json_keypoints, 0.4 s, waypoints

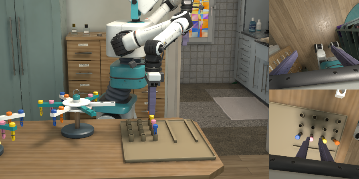R 244 -551 111, -2 1 -100, -28 96 1, 33. L 320 190 292, 0 0 -100, 0 -100 0, 128. Base. Camera 495 -2139 620, -19 95 -25, 98 20 0
{"right": {"points": [247.1, -552.3, 231.4, 251.7, -577.0, 111.1, 236.5, -525.7, 111.8]}, "left": {"points": [320.4, 190.1, 411.8, 320.5, 116.0, 291.9, 320.5, 264.0, 291.8]}, "base": [0.0, 0.0, 0.000]}

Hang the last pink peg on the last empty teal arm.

{"right": {"points": [257.4, -557.2, 226.8, 263.3, -582.8, 106.7, 248.4, -531.4, 106.9]}, "left": {"points": [320.2, 190.3, 411.8, 320.2, 116.2, 291.9, 320.1, 264.2, 291.8]}, "base": [0.1, 0.0, 0.001]}
